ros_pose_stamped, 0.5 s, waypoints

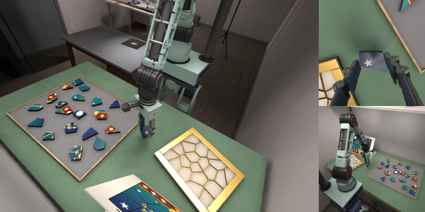R 434 105 79, -1 0 -100, -31 -95 0, 53. Base. Camera 754 327 628, -62 -33 -71, -56 82 11
pose: {position: {x: 0.4338, y: 0.1053, z: 0.0791}, orientation: {x: 0.987, y: -0.159, z: -0.002, w: 0.002}}
gripper: {position: 0.0533}
base: {forward: 0.0000, left: 0.0000, turn_left: 0.000}

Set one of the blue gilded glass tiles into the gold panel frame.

pose: {position: {x: 0.4379, y: 0.1759, z: 0.0796}, orientation: {x: 0.888, y: -0.461, z: -0.001, w: 0.002}}
gripper: {position: 0.0485}
base: {forward: -0.0001, left: 0.0002, turn_left: 0.000}
